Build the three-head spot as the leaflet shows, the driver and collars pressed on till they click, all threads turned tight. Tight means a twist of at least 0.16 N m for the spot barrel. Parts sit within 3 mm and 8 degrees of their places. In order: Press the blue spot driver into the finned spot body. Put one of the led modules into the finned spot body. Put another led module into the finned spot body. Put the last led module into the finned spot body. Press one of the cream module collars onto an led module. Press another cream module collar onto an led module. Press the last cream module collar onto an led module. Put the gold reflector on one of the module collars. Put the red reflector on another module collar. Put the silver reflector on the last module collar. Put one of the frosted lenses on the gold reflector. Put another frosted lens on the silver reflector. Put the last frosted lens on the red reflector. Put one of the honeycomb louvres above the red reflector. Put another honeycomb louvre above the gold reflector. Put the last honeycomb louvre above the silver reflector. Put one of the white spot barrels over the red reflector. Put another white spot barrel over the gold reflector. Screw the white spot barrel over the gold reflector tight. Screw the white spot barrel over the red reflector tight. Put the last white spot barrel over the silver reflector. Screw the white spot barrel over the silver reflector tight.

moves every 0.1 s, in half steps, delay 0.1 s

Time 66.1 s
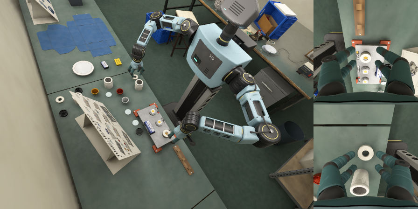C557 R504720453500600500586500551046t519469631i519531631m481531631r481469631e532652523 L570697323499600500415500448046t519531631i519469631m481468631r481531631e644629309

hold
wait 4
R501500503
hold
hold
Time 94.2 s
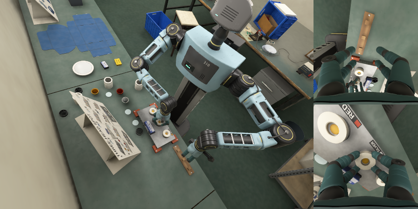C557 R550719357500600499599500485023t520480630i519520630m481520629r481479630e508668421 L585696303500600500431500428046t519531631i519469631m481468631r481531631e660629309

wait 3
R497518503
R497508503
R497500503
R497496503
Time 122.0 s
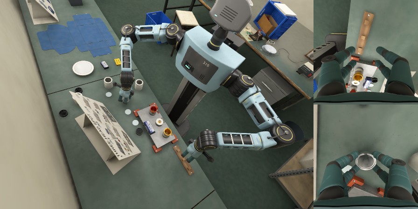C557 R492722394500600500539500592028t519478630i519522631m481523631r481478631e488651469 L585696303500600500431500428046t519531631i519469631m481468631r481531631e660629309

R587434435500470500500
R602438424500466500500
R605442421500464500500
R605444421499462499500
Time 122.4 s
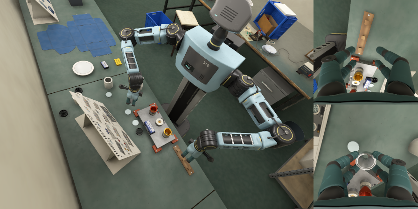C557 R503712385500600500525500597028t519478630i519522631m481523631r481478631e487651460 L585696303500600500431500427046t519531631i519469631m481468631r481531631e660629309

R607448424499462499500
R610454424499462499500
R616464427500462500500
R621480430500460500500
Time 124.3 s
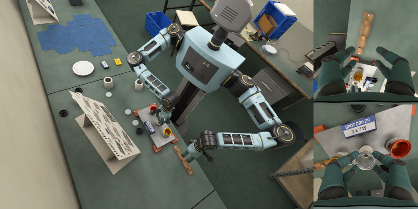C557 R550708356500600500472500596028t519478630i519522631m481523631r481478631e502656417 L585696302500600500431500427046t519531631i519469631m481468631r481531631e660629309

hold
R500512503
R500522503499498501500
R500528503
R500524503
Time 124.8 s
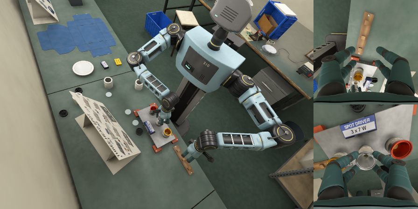C557 R550710356500600500472500596028t519478630i519522631m481523631r481478631e503656417 L585696302500600500431500428046t519531631i519469631m481468631r481531631e660629309

R500516503
hold
hold
hold
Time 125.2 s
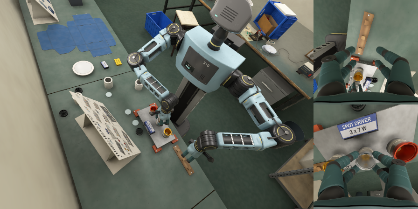C557 R550713356500600499471500596028t519478630i519522631m481523631r481478631e503657417 L585696302500600500431500428046t519531631i519469631m481468631r481531631e660629309

Rt500504499i500493498m500492498r500507498
Rt500501500i500501500m500501500r500499500
Rt500498500i500502500m500502500r500498500
Rt500496500i500504500m500504500r500496500
Rt500492500i500507500m500507500r500492500
Rt500491500i500508500m500507500r500492500
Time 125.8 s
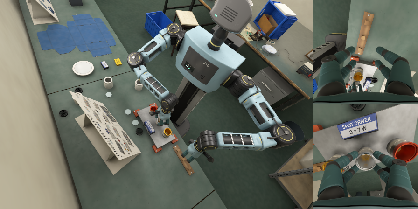C557 R550713356500600499471500596033t519476630i519525631m481526631r481475631e503657417 L585696302500600500431500428046t519531631i519469631m481468631r481531631e660629309

Rt500495501i500505500m500504500r500495500
hold
R500486503
R500466503
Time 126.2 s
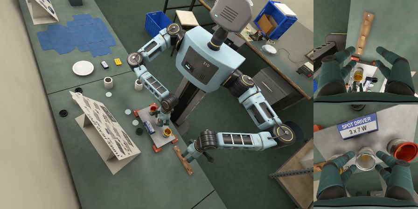C557 R550713356500600499471500596047t519468631i519531631m481531631r481469631e503657417 L585696302500600500431500428046t519531631i519469631m481468631r481531631e660629309

R500450503
R500446503
R500458503
R500476503
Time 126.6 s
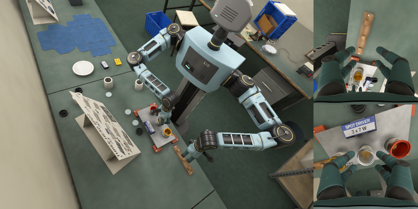C557 R550707356500600499471501596047t519468631i519531631m481531631r481469631e502655417 L585696302500600500431500428046t519531631i519469631m481468631r481531631e660629309

hold
hold
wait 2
Rt499495501i500506501m500505501r500495501
Rt499484503i500517503m500517503r500483503
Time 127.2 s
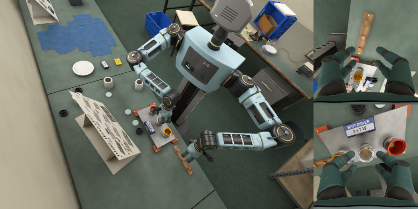C557 R550704357500600500471500596047t519468631i519531631m481531631r481469631e502654416 L585696302500600500431500428046t519531631i519469631m481468631r481531631e660629309

Rt500473502i500528502m500528502r500472502
Rt500471499i500529499m500530499r500470499
Rt500480497i500521497
hold
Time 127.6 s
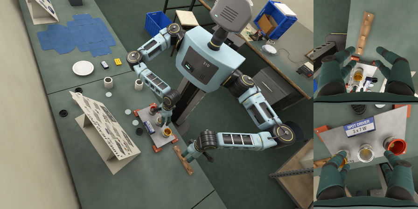C557 R550704357500600500471500596095t519444634i519554634m481554634r481446634e502654416 L585696302500600500431500428046t519531631i519469631m481468631r481531631e660629309

Ri500505499
hold
R496498504t500506500i500494500m500495500r500505500
R477500511t500512500i500488500m500488500r500511500
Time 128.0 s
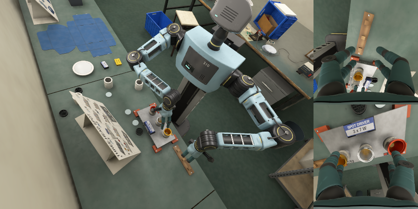C557 R550704357500600500471500596112t518434631i519566631m481565631r481435631e502654416 L585696302500600500431500428046t519531631i519469631m481468631r481531631e660629309

R452500519500502500500r500511500
R420506530t500511499i500489499m500489499r500510499
R400510538t500511499i500489499m500490499r500510499
R389520544501504501500t500511496i500489496m500489497r500511498
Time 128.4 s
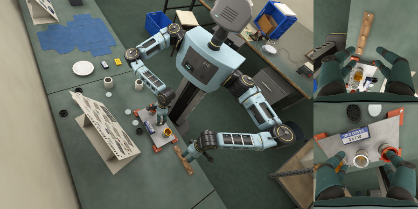C557 R541704359500600499472501596088t518448631i519552631m481552631r481447631e498653421 L585696302500600500431500428046t519531631i519469631m481468631r481531631e660629309

R386528543501506501500t500513488i500488489m500488490r500512492
R388538542501508501500t500517482i500483483m500485485r500514486
R392544541500510500500t500514485i500484484m500484484r500516483
R392550541500510500500t500511489i500488488m500487487r500513486
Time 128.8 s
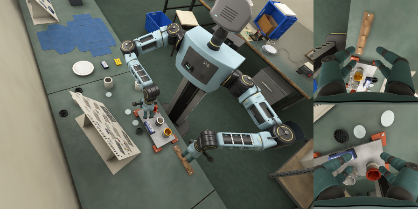C557 R522709366500600500475500597052t519467617i519535620m481536621r481462623e491652434 L585696302500600500431500427046t519531631i519469631m481468631r481531631e660629309

R395550541500512500500t500504496i500492492m500491491r500510490
R400548538499510501500t500502497i500497497m500497496r500504496
R410544534500510503500t500502498i500498497m500498497r500502497
R433538526500508503500t500501500i500499500m500499500r500501500
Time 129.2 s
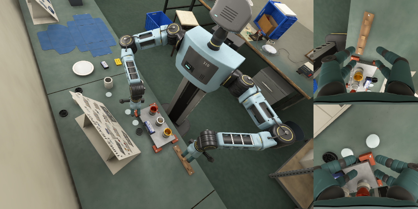C557 R505718373500600500481500598035t519474610i519526611m481526611r481474611e488653446 L585696302500600500431500427046t519531631i519469631m481468631r481531631e660629309

R456532518t500503499i500496498m500496498r500504498
R477522511t500501499i500499499m500499499r500501499
Rt500503498i500496498m500496498r500505498
Rt500499500i500501500m500501500r500499499
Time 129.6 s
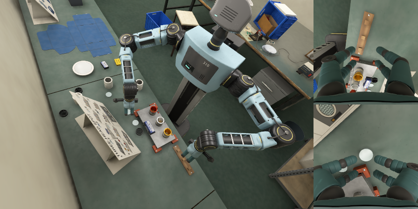C557 R497723375500600500484500599031t519476609i519523609m481524609r481476610e488653450 L585696302500600500431500427046t519531631i519469631m481468631r481531631e660629309

Rr500499500
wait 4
R503498500
hold
hold
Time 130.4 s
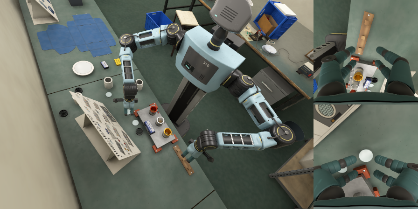C557 R497723375499600500484500599032t519476609i519524609m481524609r481476609e488654450 L585696302500600500431500428046t519531631i519469631m481468631r481531631e660629309

hold
R500516503499500499500
R501532504
R501546504
R501548504
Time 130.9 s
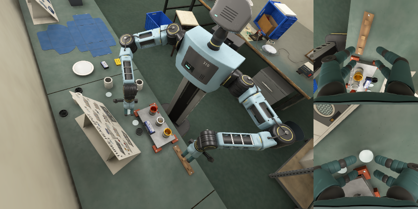C557 R497725375500600500484500599032t519476609i519524609m481524609r481476609e489654450 L585696302500600500431500428046t519531631i519469631m481468631r481531631e660629309

R500544503
R500536503
R500522503500500500500
hold
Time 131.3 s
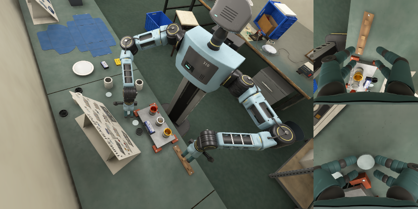C557 R497733375500600500484500599032t519476609i519524609m481524609r481476609e490657449 L585696302500600500431500428046t519531631i519469631m481468631r481531631e660629309

R501502501
hold
hold
Rt500505500i500495500m500495500r500505500
hold
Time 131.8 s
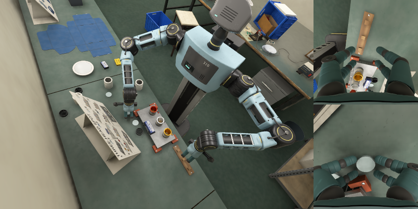C557 R497734376500600500484500599032t519476609i519524609m481524609r481476609e490658449 L585696302500600500431500427046t519531631i519469631m481468631r481531631e660629309

Rt500505500i500495500m500495500r500505500
Rt500505500i500495500m500495500r500505500
Rt500505500i500495500m500495500r500505500
Rt500505500i500495500m500495500r500505500
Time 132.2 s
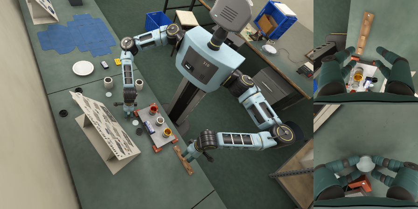C557 R497734376500600500484500599021t519481609i519519609m481519609r481481609e490658449 L585696302500600500431500428046t519531631i519469631m481468631r481531631e660629309

Rt500501500i500497500m500499500r500505500
Rt500502498i500498498m500497498r500503498
Rt500503497i500495496m500494496r500505496
hold
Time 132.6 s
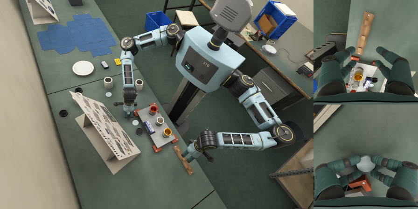C557 R497734376500600500484500599018t519483609i519517610m481518610r481483610e490658449 L585696302500600500431500427046t519531631i519469631m481468631r481531631e660629309

R500496503i500495497
R500488503
R501476501
R504466499
R514458492500502500500
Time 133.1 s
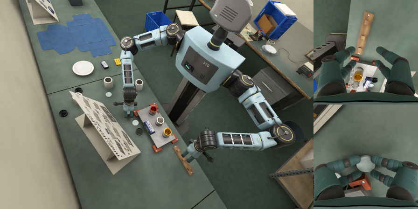C557 R497733376500600500484500599018t519483609i519517609m481518610r481483610e490657449 L585696302500600500431500428046t519531631i519469631m481468631r481531631e660629309

R530452479
R551448464500504500500
R577448447500506500500
R594450439500508500500
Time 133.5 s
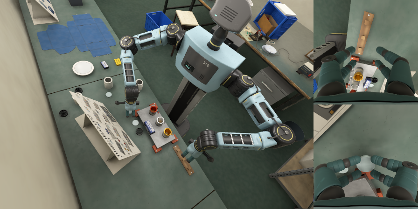C557 R500726374500600500485500599018t519483609i519517609m481518610r481483610e489655447 L585696303500600500431500427046t519531631i519469631m481468631r481531631e660629309

R604452432500510500500
R607454432500510500500
R610454432500510500500
R610456435499510499500
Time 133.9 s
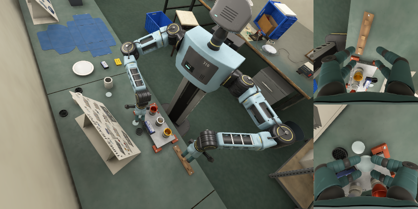C557 R515718363500600500490500599018t519483609i519517609m481518610r481483610e493656434 L585696302500600500431500427046t519531631i519469631m481468631r481531631e660629309

R613458435499510499500
R616466438499508499500
R618474441499508499500
R617484442499508499500
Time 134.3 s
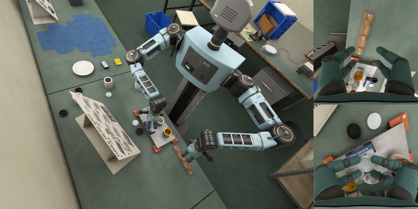C557 R536711350500600500496500600018t519483609i519517609m481518610r481483610e501656418 L585696302500600500431500428046t519531631i519469631m481468631r481531631e660629309

R611494448499508499500
R595502458500506500500
R574506470
R548508484
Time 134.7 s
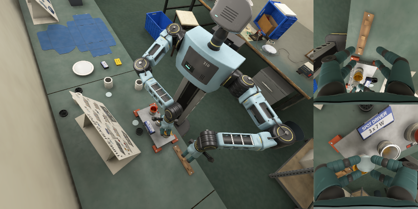C557 R555709340500600500501500600018t519483609i519517609m481518610r481483610e514655405 L585696302500600500431500428046t519531631i519469631m481468631r481531631e660629309

R524504493497502500500
hold
hold
R500500503499500499500
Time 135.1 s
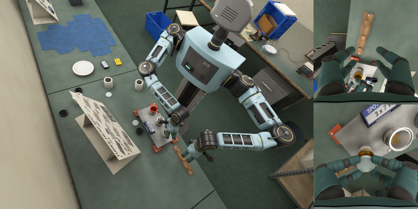C557 R561710338500600500502500600018t519483609i519517609m481518610r481483610e519655402 L585696302500600500431500428046t519531631i519469631m481468631r481531631e660629309

hold
Rt500502499
R499510501
R499520501
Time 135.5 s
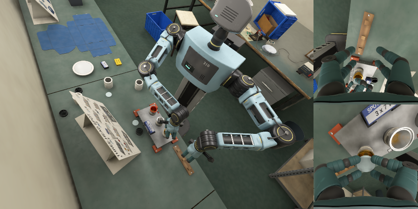C557 R561710338500600500502500600018t519483609i519517609m481518610r481483610e519655402 L585696302500600500431500428046t519531631i519469631m481468631r481531631e660629309

R499526501
R500524503
hold
R500506503500500500500
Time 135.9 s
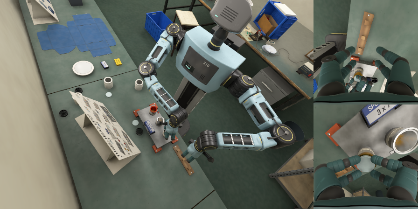C557 R561714337500600500502500600018t519483609i519517609m481518610r481483610e519657402 L585696302500600500431500427046t519531631i519469631m481468631r481531631e660629309

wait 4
Ri500496498m500495497r500505497
Rt500501500i500498499m500498499r500502499
Rt500499500i500501500m500501500r500499500
Rt500497500i500503500m500503500r500497500
Rt500495500i500505500m500505500r500495500
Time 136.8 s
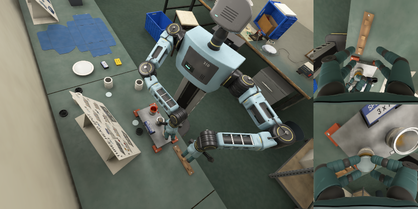C557 R561715337500600500502500600018t519483609i519517609m481518610r481483610e520657402 L585696302500600500431500428046t519531631i519469631m481468631r481531631e660629309

Rt500493500i500507500m500507500r500493500
hold
hold
hold
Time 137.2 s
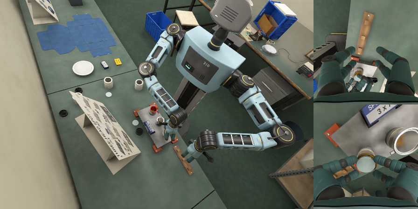C557 R561715337500600500502500600030t519476609i519523609m481524610r481477610e520657402 L585696302500600500431500428046t519531631i519469631m481468631r481531631e660629309

hold
R500498503
R490484510500496500500
R477466519500490500500
R446462539500478500500
R417472558500466500500
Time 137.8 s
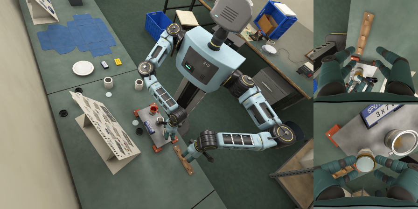C557 R559713338500600500500500600033t519475609i519524609m481525610r481475610e518656403 L585696302500600500431500428046t519531631i519469631m481468631r481531631e660629309

R396490573500456500500
R387500579500452500500
R384508582501452501500
R384510582501452501500
